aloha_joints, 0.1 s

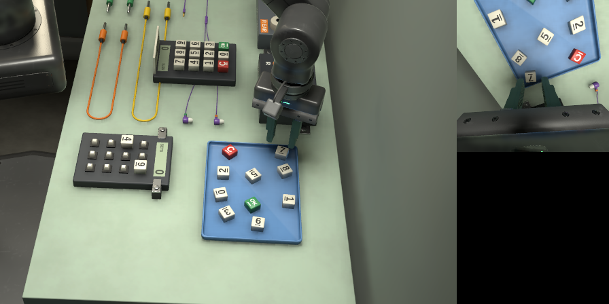R joints 32 58 71 0 51 -88, 523 -364 53, -1 0 -100, -83 56 1, 29. Torso joints 498. Camera 167 -1155 954, 21 64 -74, 97 -26 5
[0.554, 1.018, 1.247, -0.001, 0.883, -1.531, 0.26, 0.498]

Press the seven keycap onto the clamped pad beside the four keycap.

[0.551, 1.029, 1.235, -0.001, 0.881, -1.526, 0.26, 0.498]
